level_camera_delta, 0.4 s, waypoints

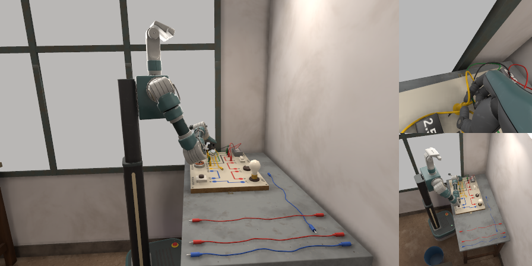R 46 471 1504, -9 99 11, 72 -1 69, 1, tips 17 34 107, 18 57 108, 6 44 63, -10 41 57, -22 41 51. Base. Camera 1323, 0 22 98, 100 2 0

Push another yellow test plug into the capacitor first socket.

R499514498499501501499t504525483i506477482m500501499r500501499l500500500 B500500500
